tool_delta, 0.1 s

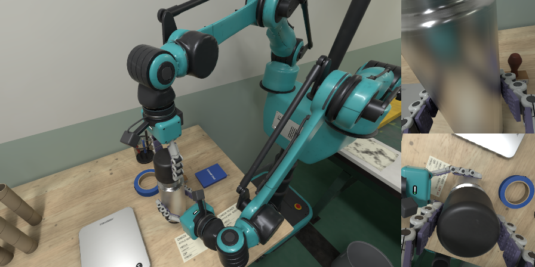R -80 383 325, 0 100 0, -64 0 77, 72. L -87 549 332, -63 34 69, 74 1 67, 73. Camera 645, 1 65 76, 100 -1 0

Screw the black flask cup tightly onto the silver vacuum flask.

R501500518500500500490 L499500500500500500490
